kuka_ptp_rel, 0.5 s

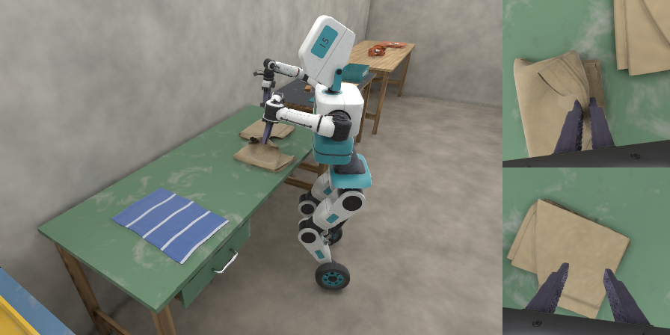R joints 95 71 -73 105 -87 108 43, 428 -394 982, 8 -3 -100, -17 -99 2, 60. L joints 96 -15 -97 79 -95 96 68, 407 -102 866, 24 22 -95, -39 -87 -30, 12. Torso joints 292. Base. Camera 254 1509 1681, 12 -84 -52, -99 -13 -2

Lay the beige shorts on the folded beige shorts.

L: PTP_REL {A1 -0.56, A2 -0.70, A3 0.22, A4 -0.23, A5 -0.36, A6 -1.24, A7 0.44}
L: GRIP(0.0)
